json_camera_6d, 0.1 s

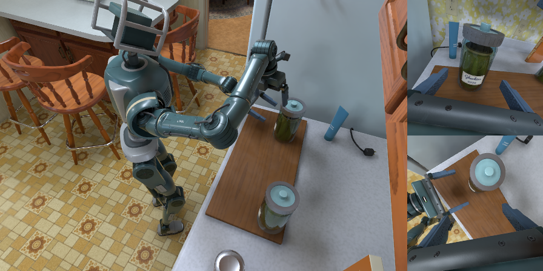R 249 -141 928, 29 59 75, 71 39 -58, 110. L 282 -106 1078, 80 58 -16, -56 62 -55, 110. Base. Camera 862, -1 -66 -75
{"right": {"position": [0.249, -0.141, 0.928], "rotation": [0.639, -0.704, 0.310, 0.712, 0.390, -0.584], "gripper": 0.110}, "left": {"position": [0.282, -0.106, 1.078], "rotation": [0.217, -0.528, -0.821, -0.563, 0.619, -0.547], "gripper": 0.110}, "base": [0.000, 0.000, 0.000]}

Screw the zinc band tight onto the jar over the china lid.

{"done": true}
